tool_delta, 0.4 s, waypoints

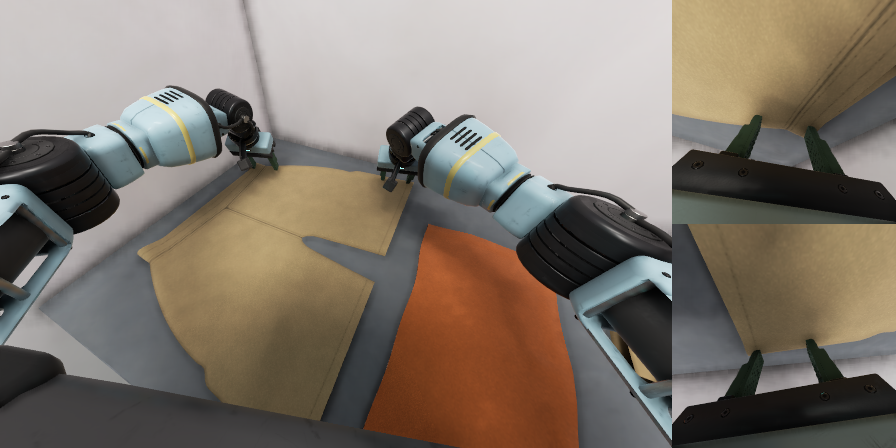R 171 386 527, 12 87 48, -97 1 23, 60. L -218 384 587, 5 91 42, -99 -1 13, 60. Base. Head 8 48. Camera 1230, 0 74 67, 100 0 0

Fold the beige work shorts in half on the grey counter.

R503500506 L503500506 E500500
